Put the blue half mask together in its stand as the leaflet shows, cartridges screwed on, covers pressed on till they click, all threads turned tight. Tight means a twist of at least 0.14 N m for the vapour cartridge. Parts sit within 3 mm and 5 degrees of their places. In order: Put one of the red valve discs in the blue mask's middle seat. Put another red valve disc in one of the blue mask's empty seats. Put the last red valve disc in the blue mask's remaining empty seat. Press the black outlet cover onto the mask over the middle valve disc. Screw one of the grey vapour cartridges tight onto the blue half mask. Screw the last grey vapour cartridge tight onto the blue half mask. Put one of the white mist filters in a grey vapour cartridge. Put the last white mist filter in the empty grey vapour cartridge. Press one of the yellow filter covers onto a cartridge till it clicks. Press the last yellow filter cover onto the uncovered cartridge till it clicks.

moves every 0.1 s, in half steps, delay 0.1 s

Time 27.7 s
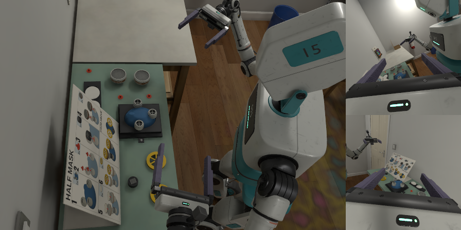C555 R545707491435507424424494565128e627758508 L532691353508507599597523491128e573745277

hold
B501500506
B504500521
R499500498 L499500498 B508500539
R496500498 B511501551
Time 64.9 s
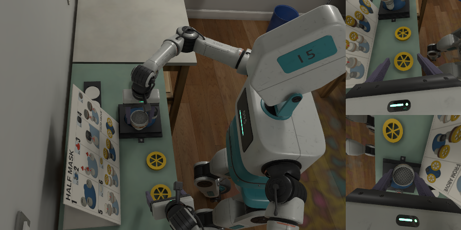C555 R499760421500600500400500498073e538705484 L524771354485578561597500524098e587722259

R502502499500606500500e499492503
R502502499500604500500
R501502502500604500500
R501502502500604500500
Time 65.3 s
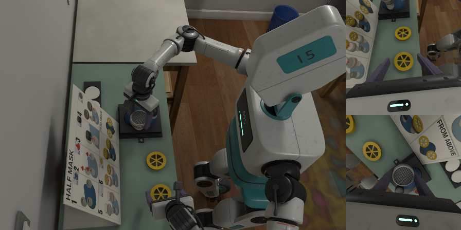C555 R499760421500600500429500570073e538704484 L524772354485578561597500524098e587723259

R501500502500604500500
R503500501500604500500
R503500501500604500500
R501500502499604498500
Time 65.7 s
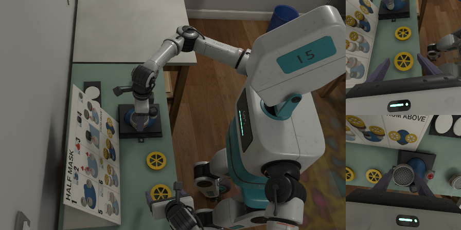C555 R499760421500600500500500600073e538704484 L524771354485578561597500524098e587723259

R501500502499604498500
R502502499500604500500
R502502499500604500500
R502500499500604500500
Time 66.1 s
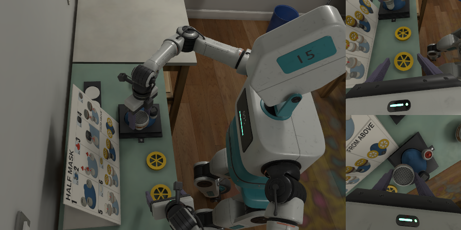C555 R499760421500600500571500570073e538705484 L524771354485578561597500524098e587723259

R501500502500604500500
R501500502500604500500
R503500501500596500500
R502500499500560500500
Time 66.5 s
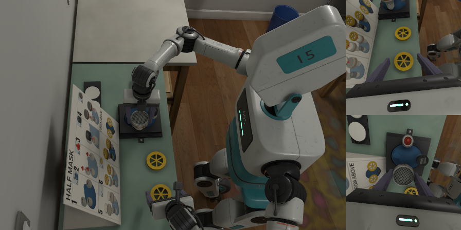C555 R499760421500600500600500498073e538705484 L524771354485578561597500524098e587723259

hold
hold
hold
R501500502500500500513
hold
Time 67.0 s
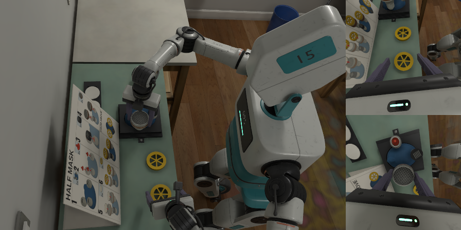C555 R499760421500600500596500472073e538705484 L524771354485578561597500524098e587723259

hold
hold
hold
hold
R499500498500478500500
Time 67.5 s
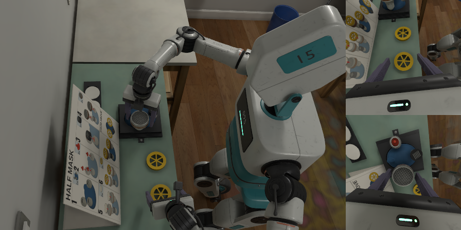C555 R500760421500600500596500472086e538705485 L524771354485578561597500524098e587723259

R499500498500436500500
R500500500500406500500
R500500500500398500500
R500500500500398500500
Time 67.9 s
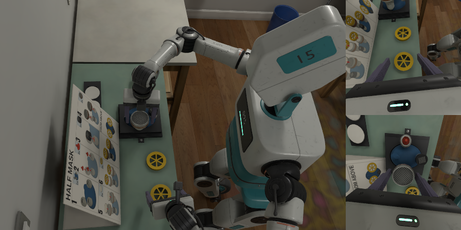C555 R499760421500600500599500514086e538705484 L524771354485578561597500524098e587723259

R500500500500398500500
R500500500500398500500
R500500500500398500500
R500500500500398500500
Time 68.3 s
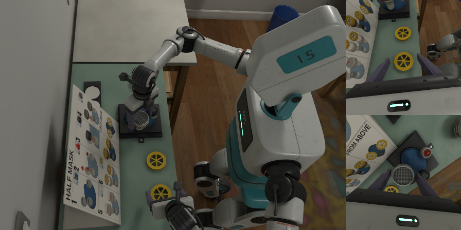C555 R499760421500600500561500579086e538705484 L524771354485578561597500524098e587723259

R500500500500398500500
R499500498500398500500
R499500498500396500500
R500500500500396500500
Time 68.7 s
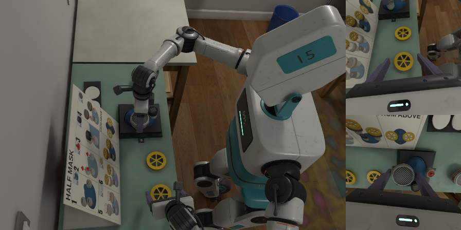C555 R499760421500600500488500599086e538705484 L524771354485578561597500524098e587723259

R500500500500398500500
R500500500500398500500
R500500500500398500500
R500500500500398500500
